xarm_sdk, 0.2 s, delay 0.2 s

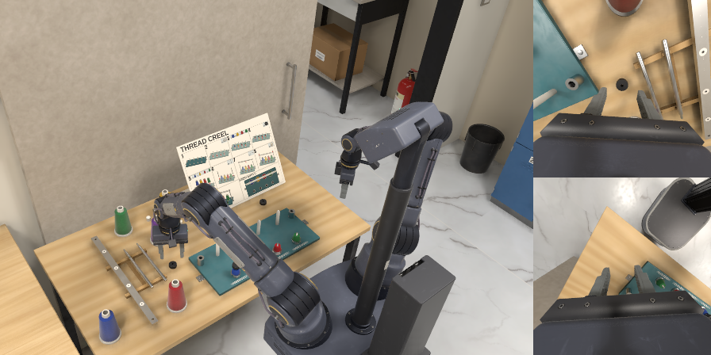R 386 -332 181, 0 0 -100, -65 76 0, 44. L 565 281 66, 0 0 -100, 50 87 0, 55. Base. Camera -525 847 1436, 58 -51 -64, -62 -78 7
right.set_servo_cartesian([386.3, -331.8, 180.9, 180.0, -0.1, -139.7])
right.set_gripper_position(338)
left.set_servo_cartesian([564.9, 281.5, 65.9, -179.8, -0.1, 150.3])
left.set_gripper_position(424)
base.move(0.0, 0.0, 0.0)

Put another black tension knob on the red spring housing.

right.set_servo_cartesian([386.4, -331.6, 180.9, 180.0, -0.1, -139.7])
left.set_servo_cartesian([564.7, 280.9, 32.8, -180.0, 0.2, 150.3])
base.move(-0.1, 0.0, 0.0)
